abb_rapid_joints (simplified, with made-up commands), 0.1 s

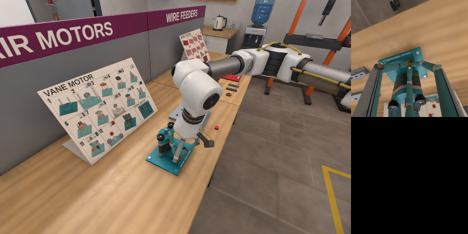R joints 94 41 -89 99 -103 88 -158, 576 -140 905, 21 -8 -97, 80 59 12, 8, tips 0 -11 199, 10 5 200, -8 5 200. Torso joints 312. Base. Camera 442 228 1377, 29 -74 -61, -92 -40 4
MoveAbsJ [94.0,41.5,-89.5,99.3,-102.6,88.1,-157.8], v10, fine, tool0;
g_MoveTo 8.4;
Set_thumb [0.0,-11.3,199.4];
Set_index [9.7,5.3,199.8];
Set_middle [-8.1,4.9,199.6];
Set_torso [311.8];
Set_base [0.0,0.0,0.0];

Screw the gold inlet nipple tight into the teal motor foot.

MoveAbsJ [92.3,41.6,-87.1,99.6,-104.0,89.3,-119.9], v100, fine, tool0;
g_MoveTo 0.0;
Set_thumb [0.0,-2.6,196.8];
Set_index [0.7,1.3,195.8];
Set_middle [-1.8,1.3,196.0];
Set_base [0.0,-0.1,0.0];
